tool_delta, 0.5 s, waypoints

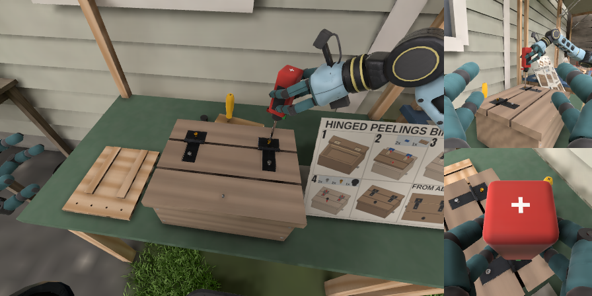R 142 262 387, -61 62 49, 62 -2 79, 35, tips 19 -25 130, 19 27 131, -19 26 131, -19 -25 131. L -340 269 197, 85 -30 43, 45 0 -89, 80, tips 19 48 131, 19 -48 131, -19 -48 131, -19 48 131. Base. Head 8 49. Camera 582, 0 76 66, 100 0 0

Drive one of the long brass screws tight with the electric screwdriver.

R494500505500500500485t500522491i500464483m500464484r500534485 L500500500500500500501t500500500i500500501m500499501r500501500 B500500500
